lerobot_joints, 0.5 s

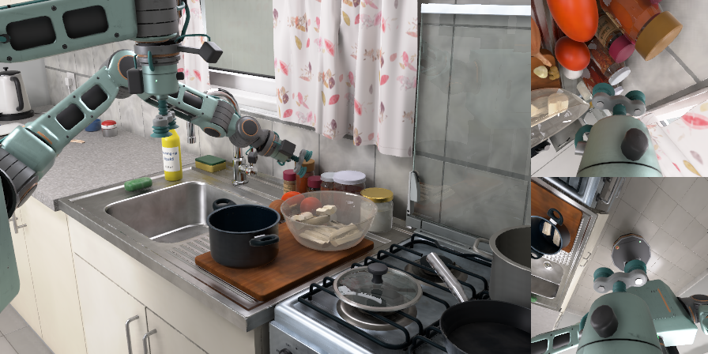R joints 154 -12 28 61 -68 -92 99, 456 50 383, 0 0 -100, 0 -100 0, 40. L joints 140 46 -12 76 -10 -1 86, 672 664 132, 83 19 -53, 32 61 73, 40. Torso joints 642. Camera 679 -818 603, -7 94 -32, 100 7 -3
{"right_j1.pos": 153.9, "right_j2.pos": -12.4, "right_j3.pos": 28.0, "right_j4.pos": 60.6, "right_j5.pos": -68.5, "right_j6.pos": -92.2, "right_j7.pos": 98.8, "right_grip.pos": 100, "left_j1.pos": 139.5, "left_j2.pos": 45.9, "left_j3.pos": -12.2, "left_j4.pos": 75.5, "left_j5.pos": -9.8, "left_j6.pos": -0.6, "left_j7.pos": 86.2, "left_grip.pos": 100, "t1.pos": 642.1}

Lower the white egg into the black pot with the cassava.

{"right_j1.pos": 153.8, "right_j2.pos": -12.3, "right_j3.pos": 28.0, "right_j4.pos": 60.5, "right_j5.pos": -68.4, "right_j6.pos": -92.3, "right_j7.pos": 98.7, "right_grip.pos": 100, "left_j1.pos": 137.0, "left_j2.pos": 44.1, "left_j3.pos": -10.2, "left_j4.pos": 75.5, "left_j5.pos": -7.2, "left_j6.pos": 0.2, "left_j7.pos": 88.8, "left_grip.pos": 100, "t1.pos": 642.1}
